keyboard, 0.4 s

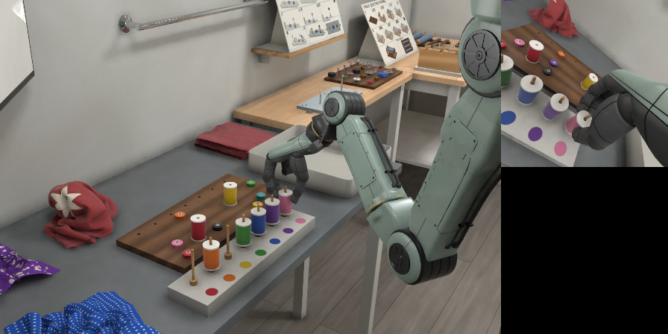R 88 612 1199, 0 100 0, -82 0 57, 27, tips 20 32 149, 31 78 150, 8 78 150, -14 52 67. Base. Camera 701, 0 41 91, 100 -1 0

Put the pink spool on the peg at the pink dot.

> a1 r15 z6 thumb 0 -4 0 index 0 3 0 middle 0 4 0
